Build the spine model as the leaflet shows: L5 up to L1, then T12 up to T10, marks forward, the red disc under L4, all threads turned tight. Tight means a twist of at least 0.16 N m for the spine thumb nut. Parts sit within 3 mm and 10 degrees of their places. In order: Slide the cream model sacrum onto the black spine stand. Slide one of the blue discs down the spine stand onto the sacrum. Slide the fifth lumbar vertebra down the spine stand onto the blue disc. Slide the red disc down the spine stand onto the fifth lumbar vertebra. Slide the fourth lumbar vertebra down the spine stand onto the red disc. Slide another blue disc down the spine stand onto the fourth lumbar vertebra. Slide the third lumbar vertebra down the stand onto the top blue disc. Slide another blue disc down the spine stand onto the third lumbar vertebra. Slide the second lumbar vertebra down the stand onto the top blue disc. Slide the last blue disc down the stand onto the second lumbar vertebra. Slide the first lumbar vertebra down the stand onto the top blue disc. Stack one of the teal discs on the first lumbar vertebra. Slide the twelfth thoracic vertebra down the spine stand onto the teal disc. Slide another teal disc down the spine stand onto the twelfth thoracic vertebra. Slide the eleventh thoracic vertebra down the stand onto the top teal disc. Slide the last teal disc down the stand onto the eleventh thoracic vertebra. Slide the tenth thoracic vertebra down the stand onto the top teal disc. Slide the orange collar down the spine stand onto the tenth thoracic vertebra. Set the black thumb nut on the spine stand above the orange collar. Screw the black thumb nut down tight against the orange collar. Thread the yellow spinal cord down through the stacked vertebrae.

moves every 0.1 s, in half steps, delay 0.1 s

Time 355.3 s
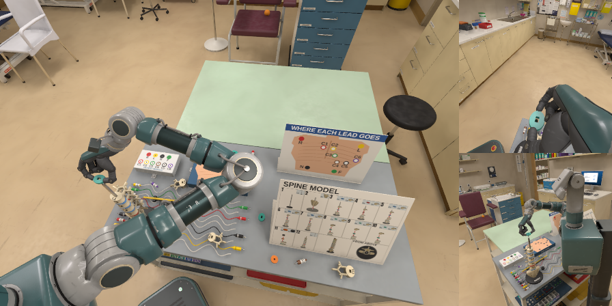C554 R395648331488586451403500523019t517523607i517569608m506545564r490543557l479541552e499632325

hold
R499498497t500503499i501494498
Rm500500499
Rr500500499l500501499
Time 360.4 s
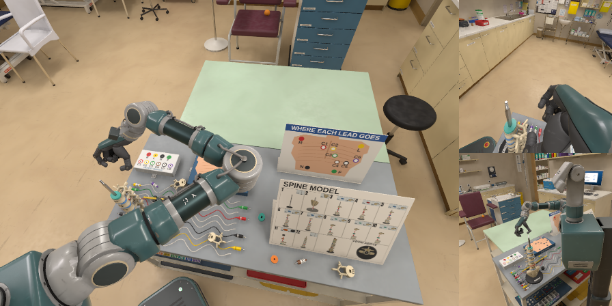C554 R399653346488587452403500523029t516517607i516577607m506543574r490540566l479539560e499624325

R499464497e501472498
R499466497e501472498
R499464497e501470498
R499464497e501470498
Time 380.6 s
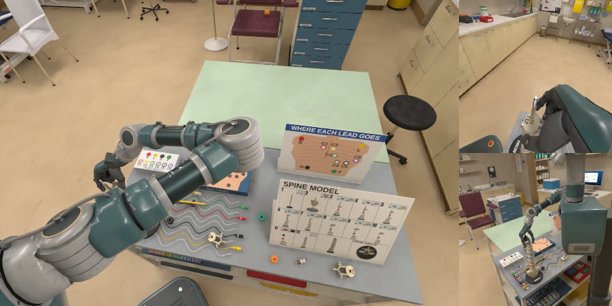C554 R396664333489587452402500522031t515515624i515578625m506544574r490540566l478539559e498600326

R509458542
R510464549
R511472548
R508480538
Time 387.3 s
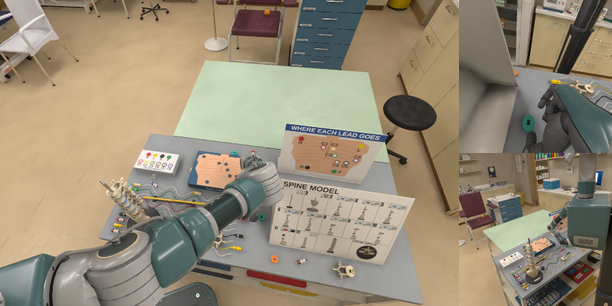C554 R521733337540590480455500410029t516517607i516577608m506543575r490540566l479539559e511631317

R500504494
R504514491
R505528487
R506536485
R506538485
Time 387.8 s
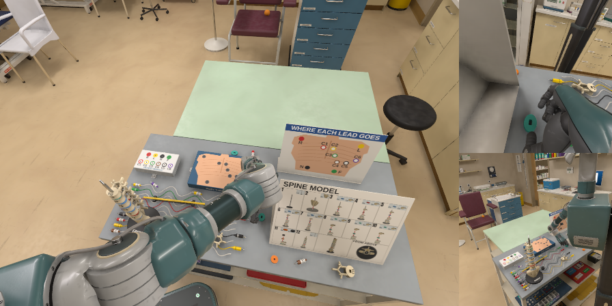C554 R521736336539590480455500411029t516517607i516577608m506543575r490540566l479539559e510633317

R504534489
R502524494502498501500
R501514496
R499506497
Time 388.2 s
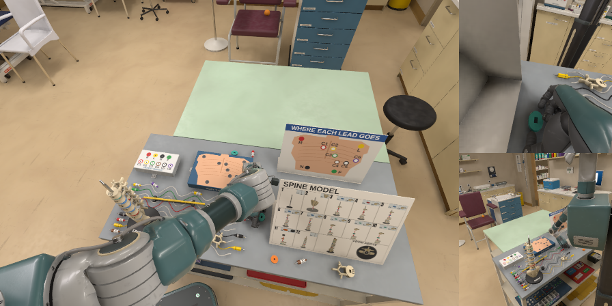C554 R523743334539590481456500410029t516517607i516577607m506543575r490540566l479539559e506639317

R500506496500500500500
hold
Rt499499500
Rt499503500i500498501
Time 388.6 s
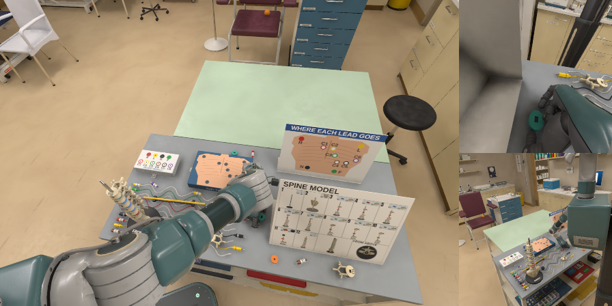C554 R523743334539590481456500410029t517517607i516577607m506543575r490540566l479539559e505639317

Rt500505500i500496501
Ri500495501
R499504497t500504500i501496501
Ri500496501
Rt499503500i500496501
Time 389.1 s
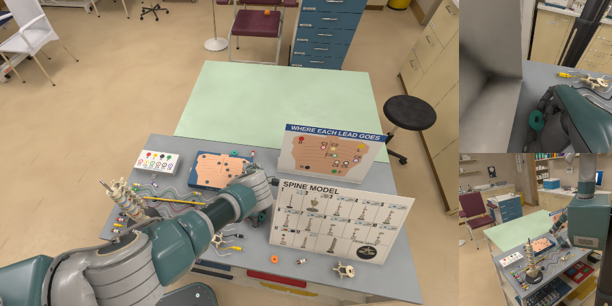C554 R523743334539590481456500410022t518521606i517572607m506543575r490540566l479539559e505639317

Ri500496501
Ri500496501
Rt499501500i500499500m500500499
Rt499504499i500497499m500500497r500500498l500500498
Rt500507498i501494498r500500497l501500497
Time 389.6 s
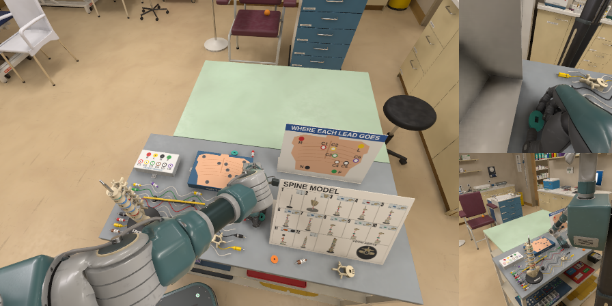C554 R523743334539590481456500410019t518522606i517569607m506543574r490540566l479539559e505639317

Rm500500497r500500497
Rt499507499i501492498m500500497r500500497l501501497
R498496495m500500497r500500497
R498488495
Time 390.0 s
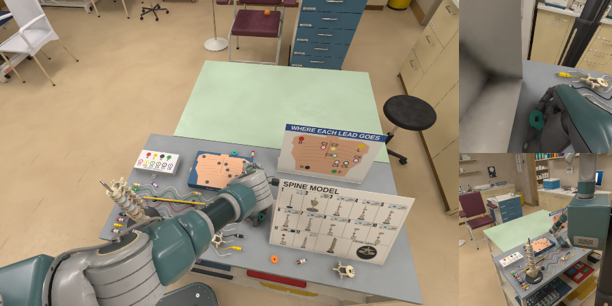C554 R523743334539590481456500410018t518523606i517569607m506544570r490540562l479539556e505639317

R499482497m500500497r500500497l500500498
R498478499t501505498i501495498m500500497l500500498
Rt500503498i500497499m500500497r500501497l500500498
Rm500501498l500501499
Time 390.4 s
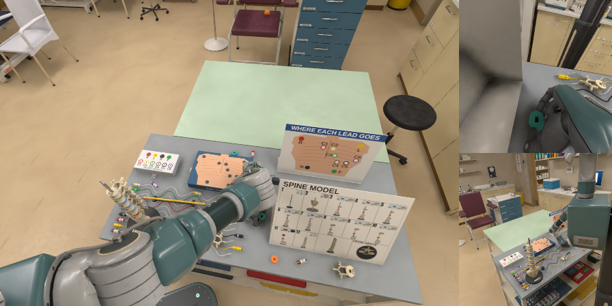C554 R523741334539590481456500410018t517523607i517569607m506544567r490540559l479540553e508637316

R497498497r499502499
Rt500502499
hold
R499490497
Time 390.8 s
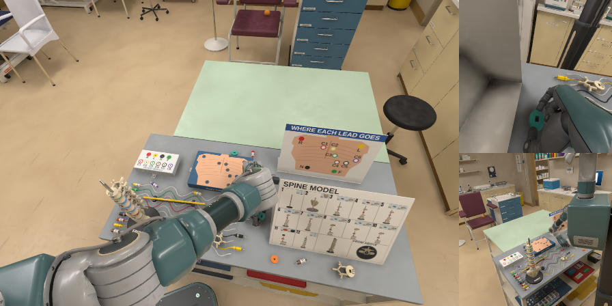C554 R523740334539590481456500410018t517524606i517569608m506545565r490542557l479541552e508636316

R499482497
R497468497
R494458498
R483444500
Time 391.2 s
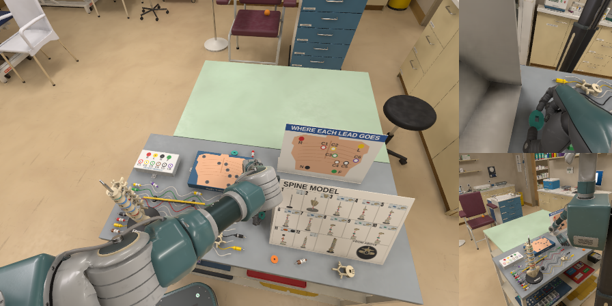C554 R523736334539590481456500410018t517524606i517569608m506545565r490542557l478541552e510633316

R468434498
R448428501e524452494
R433426501t500503499i501495498e518456499
R413426502t500504499i501494498
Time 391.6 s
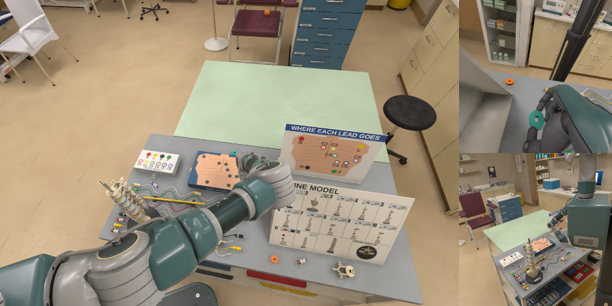C554 R515723334539590481456500410018t517524606i517569608m506545565r490542557l478541552e517624313

R400428501499502502500m500500499r500501499l500501499
R396430501499506502500t500506498i501493498
R393430502498508499500i501492497r500501499
R393430502498512499500t500507497m500500499
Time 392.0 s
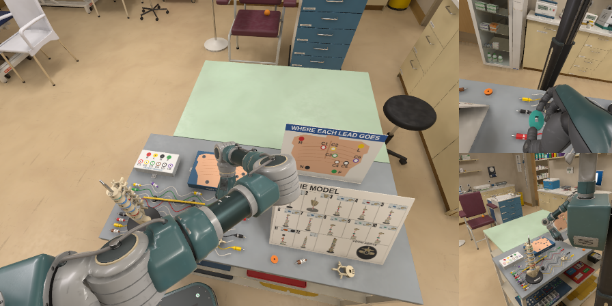C554 R495708335538590480454500411018t517524607i517569608m506545564r490543557l478542551e519618314

R392430502499518502500
R393430502499524502500r500500499
R393428502497526501500t501507498e485490520
R393428502498532499500e485488520
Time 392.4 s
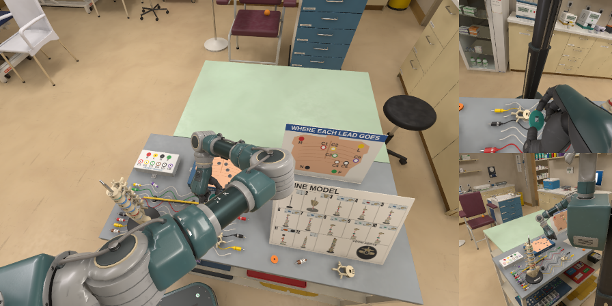C554 R473694336536590475443500418018t517524607i517569607m506545563r490543556l478542551e517617317

R393430504500538500500e486490518
R395430503499546502500e490490513
R395430503499552502500
R397430504499558502500
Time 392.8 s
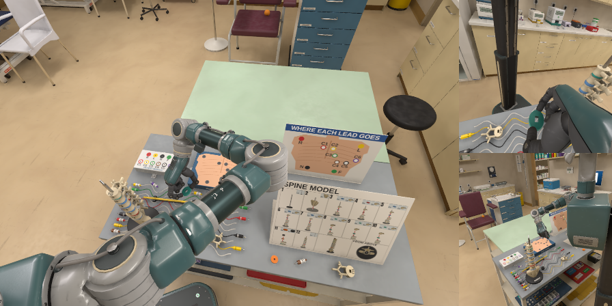C554 R451680336527590466422500437018t518524607i517569607m506545563r490543556l478542551e514615321

R397430504499562502500
R397428504499564502500
R395428503499566502500
R396430501499566502500
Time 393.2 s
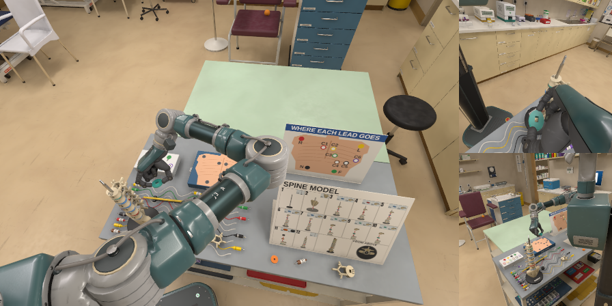C554 R430665337511590458403500475018t518524607i517569607m506545563r490543556l478542551e513612322

R398432502499566502500e497476507
R400432501499562502500
R405434501501560503500
R418444499501552503500
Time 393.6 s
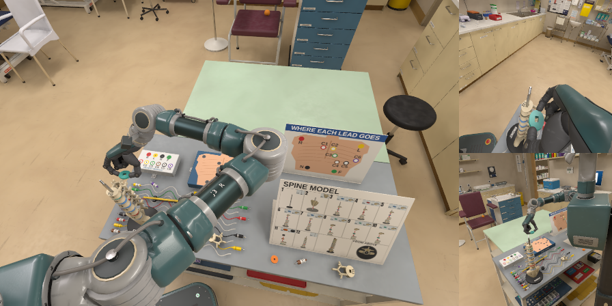C554 R409652337492590456402500519018t518524607i517569607m506545563r490543556l478542551e512608324

R434454499501542503500
R453470498500530500500
R468480498500520500500t500505498i501495498
R484490498t500502499i500497499
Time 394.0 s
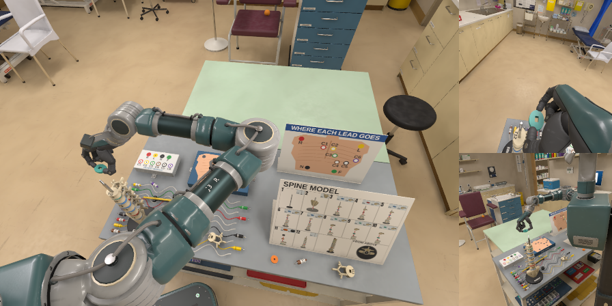C554 R396643338480590461410500545018t518524607i517569607m506545563r490543556l478542551e508605328

Rm500500501r500500501
Rl501499501
Rm500500502r500500501
hold
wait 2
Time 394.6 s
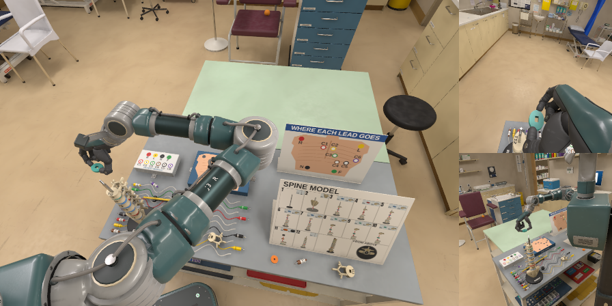C554 R395643338479590461412499547018t518524607i517569608m506545565r490543557l479541552e507604329

hold
R499502497
hold
R497500497
hold
R499500493
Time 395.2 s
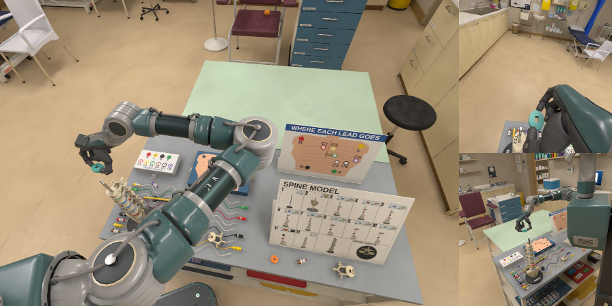C554 R395643338479590461412500547018t518524607i517569608m506545565r490543557l479541552e507604329

R500502485
R502506473
R502508464
R502510464
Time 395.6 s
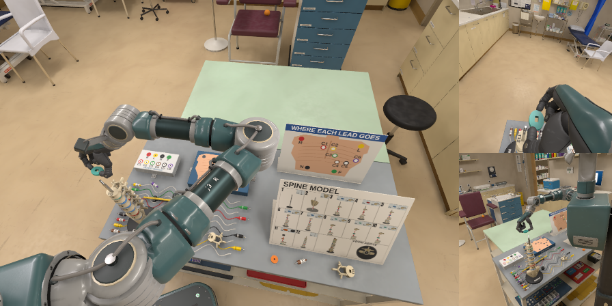C554 R395644335479590461412500547018t518524607i517569608m506545565r490543557l479541552e507604328

R502508475
R501506487
hold
hold
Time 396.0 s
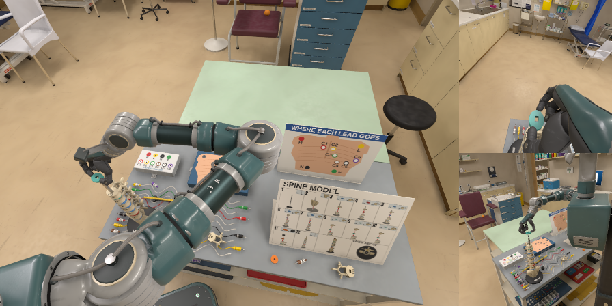C554 R396645331479590461412499547018t518524607i517569608m506545565r490543557l479541552e509605327

R497500497
hold
R497502497
R499506497
R499510497
R499512497
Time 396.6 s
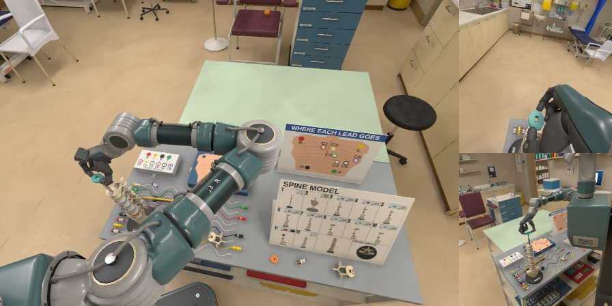C554 R396646331479590461412500547018t518524607i517569608m506545565r490543557l479541552e509605327

R497512497
R497512497
R498510495
hold
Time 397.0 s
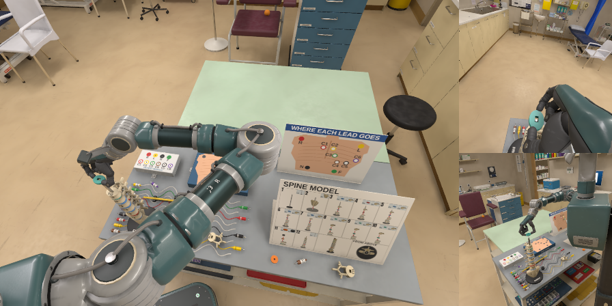C554 R396648331479590461412499547018t518524607i517569608m506545565r490543557l479541552e509606327

hold
R499500497
hold
R499502497
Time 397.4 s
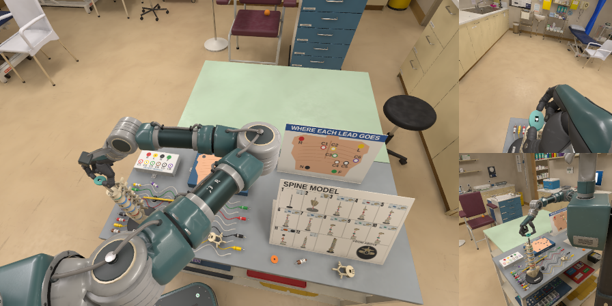C554 R396649331479590461412499547018t518524607i517569608m506545565r490543557l479541552e509607327

R497506497
R497514497
R497524497
R499536497e501504498
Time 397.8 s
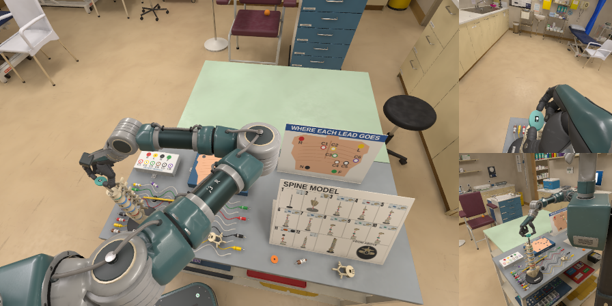C554 R396651331479590461412500547018t518524607i517569608m506545565r490543557l479541552e509607327

R499548497e501508498
R499556497e499518497
R500560496t500503499i501496499r500500501
R499550497t500502499
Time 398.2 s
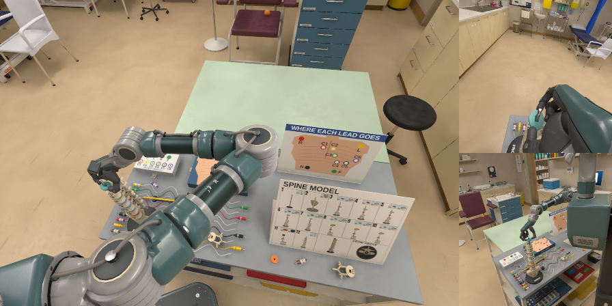C554 R396660331479590461411500546018t518524607i517569608m506545565r490543557l479541552e508610327

R499532497t500503499
R499516497t500502499i500496499r500500499
hold
hold
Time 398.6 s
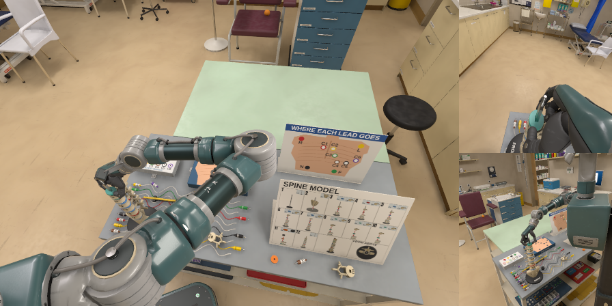C554 R396667331479590461411499546018t518524607i517569608m506545565r490542558l479541552e508613327

hold
Ri500497499
Rt500501500i500499500
Rt500499500i500501500
Rt500498500i500502500
Rt500497500i500502500
Rt500497500i500502500
Rt499495500i499506500m500499503r500500502l500499502
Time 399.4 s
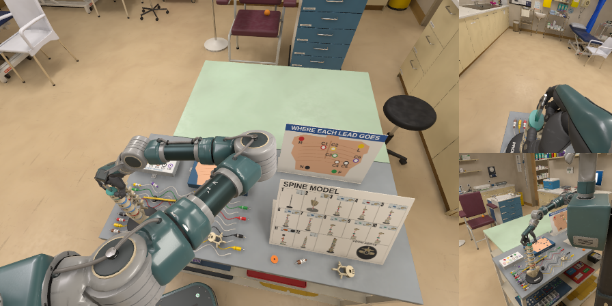C554 R396667331479590461411499547021t518522606i517572608m506545565r490542557l479541552e508613327

Ri499506500m500499505r500499504l500499504
Rm500500506l500499503
R497498497t499499500i500500499m500500505
Rt499500500i500499500m500500504r500500502l500500502
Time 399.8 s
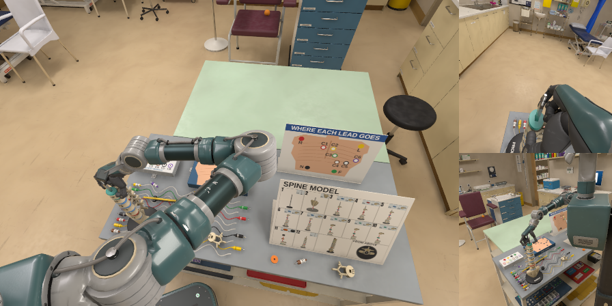C554 R396668331479590461412499547029t517517607i516578608m506544570r490541561l478540555e508613327

hold
R498496495r500500502
R498490495r500500502l500500502
R500480500
